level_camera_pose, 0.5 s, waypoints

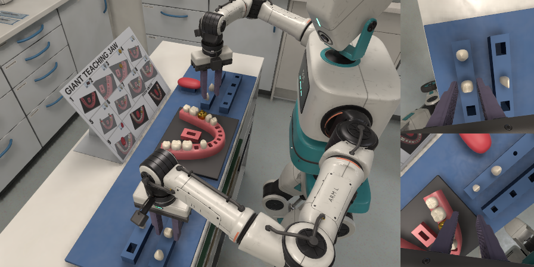R 38 680 891, -1 100 0, 93 1 37, 37. L -80 740 389, 0 100 0, -95 0 31, 38. Base. Camera 799, 0 70 71, 100 0 0
R510670473499600500593501537037 L480685347500600500405500531038 B500500500

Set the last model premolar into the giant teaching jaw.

R512670499500600500597501477037
